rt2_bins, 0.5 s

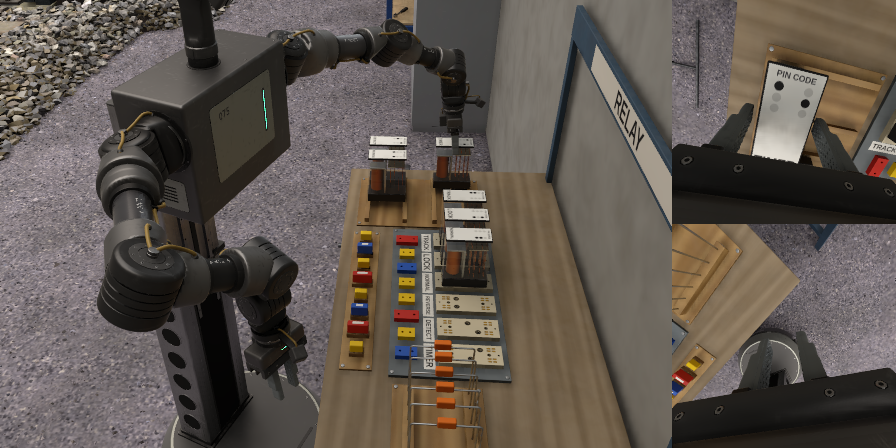R 406 -337 267, 15 -3 -99, -20 -98 0, 30. L 341 810 167, 9 4 -100, 38 -92 0, 71. Base. Camera 896 -1016 1255, -38 71 -60, 89 46 -3

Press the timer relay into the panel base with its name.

0 128 128 128 128 128 128 186 128 128 118 128 128 126 91 128 128 128
